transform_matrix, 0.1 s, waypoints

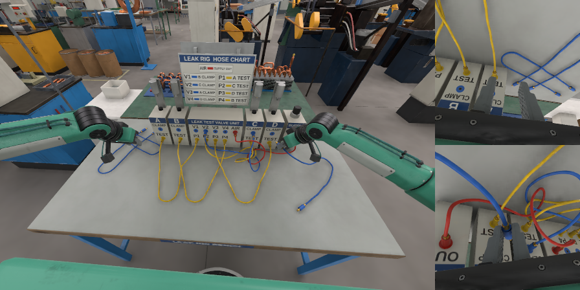R 647 -242 961, 43 27 -86, -53 85 1, 14. L 573 376 1007, 50 -1 -87, 1 100 0, 35. Base. Camera 136 6 1461, 70 5 -71, 7 -100 0
right matrix: -0.735 -0.527 0.427 0.647 -0.452 0.850 0.272 -0.242 -0.506 0.007 -0.863 0.961; gripper: 0.014
left matrix: -0.866 0.011 0.500 0.573 0.008 1.000 -0.006 0.376 -0.500 -0.001 -0.866 1.007; gripper: 0.035
base: 0.000 0.000 0.000

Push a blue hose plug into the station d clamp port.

right matrix: -0.858 -0.122 0.499 0.682 -0.104 0.993 0.063 -0.228 -0.503 0.002 -0.864 0.956; gripper: 0.000
left matrix: -0.869 0.003 0.496 0.573 0.001 1.000 -0.004 0.376 -0.496 -0.003 -0.869 1.007
